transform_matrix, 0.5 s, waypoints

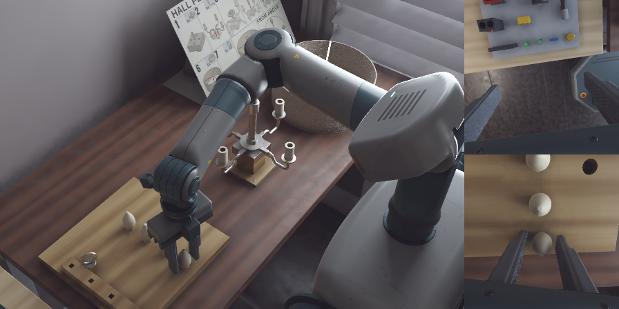R 472 11 43, 0 0 -100, -20 -98 0, 44. L 387 489 358, 0 0 -100, 0 -100 0, 128. Base. Camera -60 542 1127, 42 -56 -71, -79 -61 0
right matrix: 0.980 -0.197 -0.001 0.472 -0.197 -0.980 0.000 0.011 -0.001 0.000 -1.000 0.043; gripper: 0.044
left matrix: 1.000 0.001 -0.001 0.387 0.001 -1.000 -0.002 0.489 -0.001 0.002 -1.000 0.358; gripper: 0.128
base: 0.000 0.000 0.000

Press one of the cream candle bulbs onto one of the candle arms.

right matrix: 0.980 -0.199 -0.004 0.472 -0.199 -0.980 -0.004 0.010 -0.003 0.005 -1.000 0.042; gripper: 0.000
left matrix: 1.000 0.001 0.000 0.388 0.001 -1.000 -0.001 0.489 0.000 0.001 -1.000 0.358
